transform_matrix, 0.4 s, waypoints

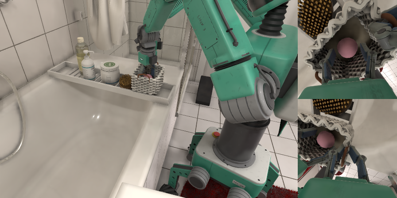R 522 -11 695, -7 21 -98, 30 -93 -22, 9. L 488 65 674, 2 -7 -100, -22 -97 6, 68. Base. Camera 32 749 1134, 44 -68 -59, -82 -57 4
right matrix: 0.953 0.295 -0.071 0.522 0.304 -0.930 0.206 -0.011 -0.005 -0.218 -0.976 0.695; gripper: 0.009
left matrix: 0.976 -0.217 0.020 0.488 -0.216 -0.974 -0.070 0.065 0.035 0.064 -0.997 0.674; gripper: 0.068
base: 0.000 0.000 0.000

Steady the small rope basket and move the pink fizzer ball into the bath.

right matrix: 0.953 0.295 -0.072 0.522 0.303 -0.930 0.207 -0.011 -0.006 -0.219 -0.976 0.695; gripper: 0.006
left matrix: 0.976 -0.218 0.022 0.489 -0.216 -0.974 -0.070 0.063 0.037 0.064 -0.997 0.655
